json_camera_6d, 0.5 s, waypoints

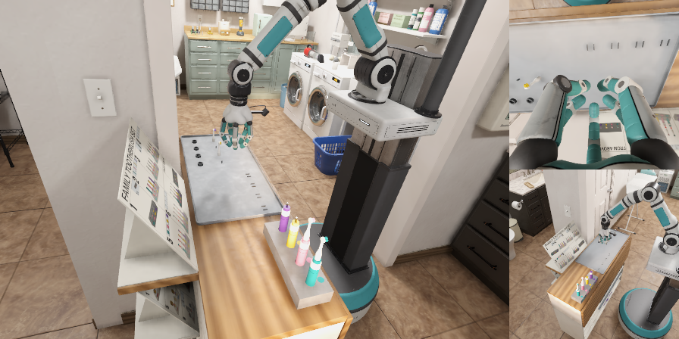R -67 -97 1040, -8 85 53, -64 36 -68, 30, tips 0 -23 147, 22 -7 147, 14 19 147, -14 19 146, -22 -7 147. Base. Camera 632, 9 -84 -53
{"arm": {"position": [-0.067, -0.097, 1.040], "rotation": [0.760, 0.395, -0.516, -0.644, 0.357, -0.677], "gripper": 0.030, "thumb": [0.000, -0.023, 0.147], "index": [0.022, -0.007, 0.147], "middle": [0.014, 0.019, 0.147], "ring": [-0.014, 0.019, 0.146], "little": [-0.022, -0.007, 0.147]}, "base": [0.000, 0.000, 0.000]}

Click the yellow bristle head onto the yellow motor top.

{"arm": {"position": [-0.143, -0.154, 1.194], "rotation": [0.745, 0.406, -0.530, -0.662, 0.348, -0.664], "gripper": 0.030, "thumb": [0.000, -0.024, 0.147], "index": [0.022, -0.008, 0.147], "middle": [0.014, 0.019, 0.146], "ring": [-0.014, 0.019, 0.146], "little": [-0.022, -0.007, 0.147]}, "base": [0.000, 0.000, 0.000]}
